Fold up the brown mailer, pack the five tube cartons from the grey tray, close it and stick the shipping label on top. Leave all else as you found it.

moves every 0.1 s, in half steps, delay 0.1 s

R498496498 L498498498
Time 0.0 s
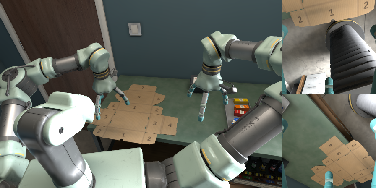C537 R553619384500600500400500493142t500418647i571541647m429541647e579548319 L454627403500600500600500507142t500582647i571459647m429459647e388575379

B501503495
B504510482
B509519465
R492496499 B513527450
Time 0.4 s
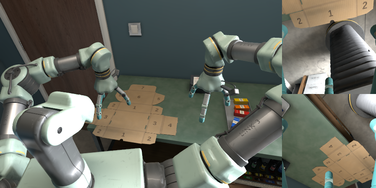C537 R555619381499600500400499498142t500418647i571541647m429541647e576548315 L456626404499600500600501502142t500582647i571459647m429459647e388575384

B517533439
B518536433
B519536432
B517533437
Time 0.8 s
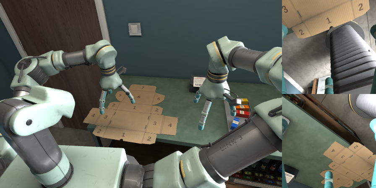C537 R554618369500600500401500517142t500418647i571541647m429541647e564548300 L461627410500600500599500483142t500582647i571459647m429459647e392576403

B514528447
B510520461
B505511478
hold
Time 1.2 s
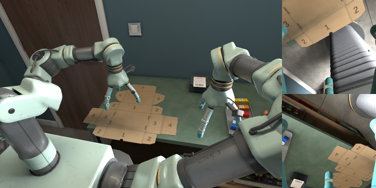C537 R553618361500600500404500528142t500418647i571541647m429541647e556548291 L467627413500600500596500472142t500582647i571459647m429459647e397575413

hold
hold
hold
hold
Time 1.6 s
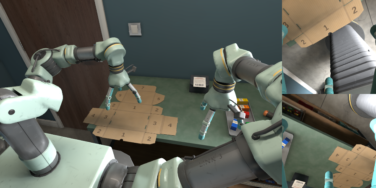C537 R554619360499600500404499529142t500418647i571541647m429541647e556548290 L468627412500600500596500471142t500582647i571459647m429459647e398575414

hold
hold
hold
hold
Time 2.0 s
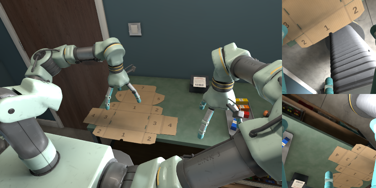C537 R554618361500600500404500529142t500418647i571541647m429541647e555548290 L467627413500600500596500471142t500582647i571459647m429459647e397575414

hold
hold
Rt500504500i497498500m503498500 L485500524497486492500t500496500i496502500m504502500
Rt500512500i490494500m510494500 L474500547492474485500t500488500i489506500m511506500
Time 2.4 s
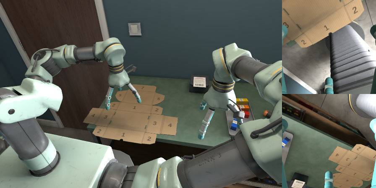C537 R554619360500600500404500529142t500419647i570540647m430540647e555548291 L467627414501600500596499473142t500581647i570459647m430459647e396576414

Ri490494500m510494500 L465502566489464478500t500488500i490506500m510506500
Rt500510499i491495499m509495499 L465502568489462478500t500490500i491506500m509506500
Rt500506499i491495499m509495499 L467502566489462478500t500494500i491506500m509506500
Rt500505500i490495500m510495500 L467502564489462480500t500495500i490506500m510506500
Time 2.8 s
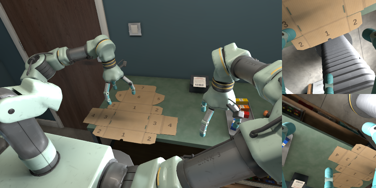C537 R554618361500600500404500529120t500432646i559534647m441534647e555548291 L462627424513599495599486494120t500568647i559466647m441466647e387581417

Rt500505500i489494500m511494500 L467502564489462478500t500495500i490505500m510505500
Rt500506500i489494500m511494500 L467502566489462478500t500494500i490505500m510505500
Rt500508500i490494500m510494500 L465502566491462479500t500493500i490505500m510505500
Rt500509500i490494500m510494500 L465502566491462479500t500492500i490506500m510506500
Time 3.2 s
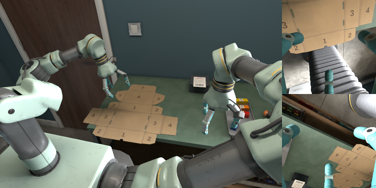C537 R554619360500600500404500529096t500439646i546527646m454527646e556548290 L457628437528596492595474519097t500561647i547473647m453473647e377588419

Rt500509500i490494500m510494500 L465502564491462479500t500491500i490506500m510506500
Rt500509500i490494500m510494500 L467502564489464478500t500491500i496503500m504503500
Rt500509500i490494500m510494500 L467502564489464478500t500491500i496503500m505503500
Rt500511500i490494500m510494500 L467504564489464478500t500491500i497502500
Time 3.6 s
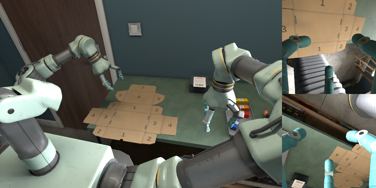C537 R554619360500600500404500529068t500451646i533519647m467519647e556548290 L451629451544590494581463545075t500549647i538479647m462479647e368597419

Rt500512500i491495500m509495500 L467502564489462478500t500498499i495502499m505502499
Rt500512500i496497500m504497500 L467502562489462478500t500490498i485509496m515509496
Rt500512500i497498500m503498500 L467502564491462481500t500498500i499501500m501501500
Rt500502500i496498499m504498499 L467504564491462481500t500491499i492505498m508505498
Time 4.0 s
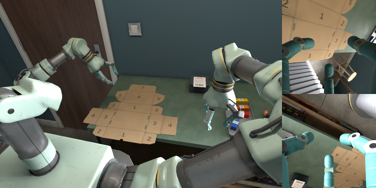C537 R554618361500600500404500529046t500466646i526515647m474515647e556548290 L446629463556583500562458566054t500541646i528484645m472484645e362603419

Rt500508498i486492495m514492495 L467504562491462479500t500499501i507496502m493496502
Rt500502500i499500500m501500500 L467504562489462478500
Rt500509498i493496497m507496497 L469502562489462478500
Rt500500501i506504502m494504502 L469502562489462478500t500501500i503498500m497498500
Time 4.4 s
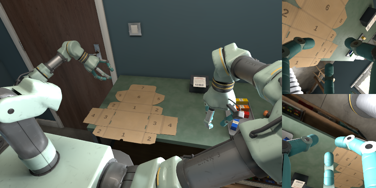C537 R554618360500600500404500529033t500472646i519511645m481511645e556548290 L441630476566575509538456581062t500539647i534481647m467481647e359608418

Rt500500501 L469502562491462479500
L467504562491462479500
L469502562491462479500
L470502559491464481500
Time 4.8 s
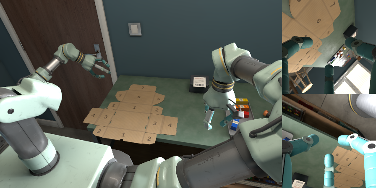C537 R554618361500600500404500529039t500472647i523514646m477514646e556548290 L435631488572566521511459590064t500540647i535480647m466480647e358612418

L481500540494476487500
hold
hold
hold
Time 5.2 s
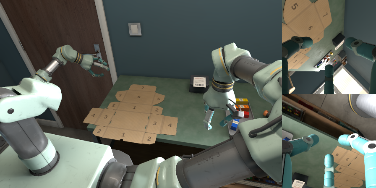C537 R554618361500600500404500529040t500472647i524514646m476514646e556548290 L433631494573563527499461592064t500540647i535480647m466480647e358614418

hold
hold
R498496498 L497496496
R497496496 L497494494
hold
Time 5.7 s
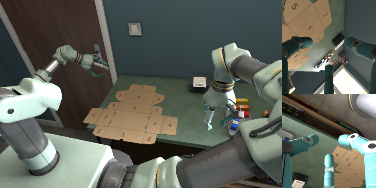C537 R554618360500600500404500529040t500472647i524514646m476514646e555548290 L433631494573563527500461592064t500540647i535480647m466480647e358614417

hold
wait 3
R503498496502498500500
R505502493504496501500
R512506487506494503500
